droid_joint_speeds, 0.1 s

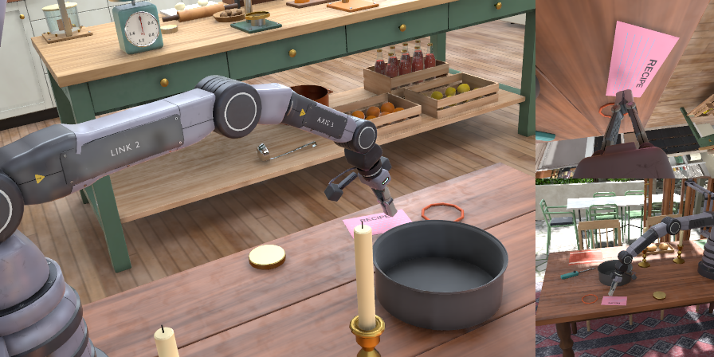R joints -12 84 38 0 33 0, 679 149 801, 40 9 -91, -22 98 0, 0. Camera 68 -736 1394, 34 84 -43, 90 -43 -11

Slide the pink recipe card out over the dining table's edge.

[0.00, 0.06, -0.06, 0.00, 0.00, 0.00, 1.00]
